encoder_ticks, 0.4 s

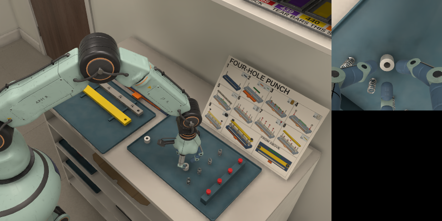R joints 35 51 87 4 39 -59, 460 -330 54, 0 0 -100, 93 36 0, 30, tips 0 -23 147, 20 11 147, -20 12 147. Torso joints 319. Base. Camera -131 -816 1125, 49 48 -73, 70 -71 0
2445,2630,3035,2089,2489,1379,30,0,-23,147,20,11,147,-20,12,147,319,0,0,2048

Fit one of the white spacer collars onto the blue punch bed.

2445,2640,3033,2087,2480,1380,30,0,-23,147,20,11,146,-19,11,147,319,0,0,2048
